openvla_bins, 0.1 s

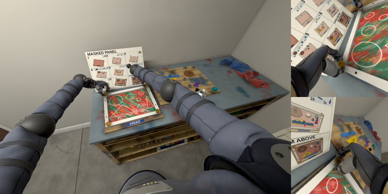R 5 -99 855, 0 66 75, 74 -51 44, 23, tips 15 27 124, 24 65 125, 6 65 125, -10 43 56, -22 42 51. L -300 -29 793, 0 66 76, -47 67 -58, 23, tips 16 -27 124, 24 -65 125, 6 -65 125, -10 -43 56, -22 -41 51. Base. Head -17 49. Camera 1499, 0 -66 -75

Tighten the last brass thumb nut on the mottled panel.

128 128 128 128 118 117 81 128 127 128 128 130 128 128 129 128 128 128 129 128 128 129 128 128 128 128 119 117 79 128 129 128 128 126 128 128 127 128 128 128 130 128 128 128 128 128 128 128 128
